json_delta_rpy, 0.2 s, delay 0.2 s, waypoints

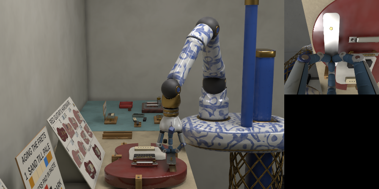R 289 386 91, 0 -1 -100, 85 -53 1, 5, tips 0 -11 133, 9 5 133, -9 5 133. Base. Camera 387 1869 600, 1 -98 -19, -100 -1 -1

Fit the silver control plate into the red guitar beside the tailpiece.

{"arm": {"position": {"x": -3.4, "y": 8.9, "z": -12.3}, "rotation": {"roll": 0.5, "pitch": 0.0, "yaw": 1.3}, "grip": 0.00, "thumb": {"thumb_x": 0.0, "thumb_y": 8.9, "thumb_z": -6.1}, "index": {"index_x": -10.0, "index_y": -5.1, "index_z": -8.0}, "middle": {"middle_x": 11.0, "middle_y": -7.1, "middle_z": -8.0}}, "base": {"forward": 0.3, "left": 0.6, "turn_left": 0.0}}
